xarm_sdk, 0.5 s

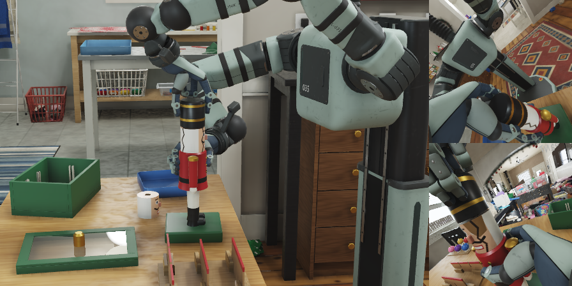R 464 101 158, 26 93 -25, 96 -27 1, 50, tips 13 8 105, 18 71 105, 4 72 106, -10 72 102. L 465 99 271, 0 1 -100, 97 24 0, 53, tips 13 -6 105, 20 -72 106, 5 -72 106, -8 -34 55. Base. Camera 839 1337 530, -31 -92 -25, -95 32 0
right.set_servo_cartesian([464.1, 100.9, 157.6, 178.8, -75.7, 75.7])
right.set_gripper_position(531)
right.move_thumb(12.8, 8.4, 104.6)
right.move_index(17.6, 70.9, 105.1)
right.move_middle(3.7, 71.8, 105.6)
right.move_ring(-9.9, 72.2, 102.2)
left.set_servo_cartesian([465.5, 98.7, 271.4, 180.0, -0.5, 104.2])
left.set_gripper_position(558)
left.move_thumb(12.6, -6.4, 104.6)
left.move_index(20.1, -71.7, 105.6)
left.move_middle(4.9, -72.1, 105.6)
left.move_ring(-8.2, -33.9, 55.4)
base.move(0.0, 0.0, 0.0)

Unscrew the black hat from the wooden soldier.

right.set_servo_cartesian([464.3, 101.1, 157.5, 178.4, -75.7, 76.0])
right.set_gripper_position(376)
right.move_thumb(14.1, 41.4, 96.6)
right.move_index(17.0, 53.0, 102.4)
right.move_middle(3.9, 60.8, 103.7)
right.move_ring(-9.7, 67.4, 101.7)
left.set_servo_cartesian([465.5, 99.7, 271.8, 180.0, -0.6, 99.7])
left.set_gripper_position(492)
left.move_thumb(12.6, -11.4, 104.6)
left.move_index(20.1, -67.7, 105.6)
left.move_middle(4.9, -67.1, 105.6)
left.move_ring(-8.3, -33.8, 54.6)
base.move(-0.2, -0.2, 0.0)
